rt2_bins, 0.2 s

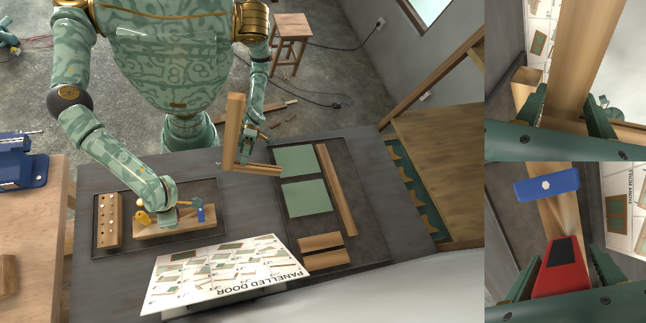R 554 1 163, 0 0 -100, 98 17 0, 66. L 378 235 140, 97 -26 -2, 2 -1 100, 49. Base. Camera 747 124 961, -42 12 -90, 5 99 11

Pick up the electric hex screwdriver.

0 128 128 128 128 128 128 196 128 128 128 128 128 128 163 128 128 128
